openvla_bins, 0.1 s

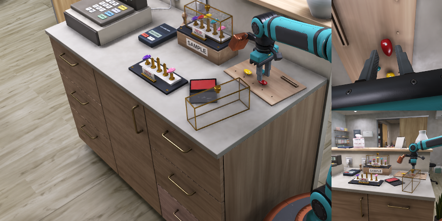R 383 -137 1789, 10 77 63, -78 45 -43, 33. Base. Camera 1971, -10 -77 -63

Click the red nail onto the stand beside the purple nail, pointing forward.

129 133 132 128 128 128 76 128 128 128
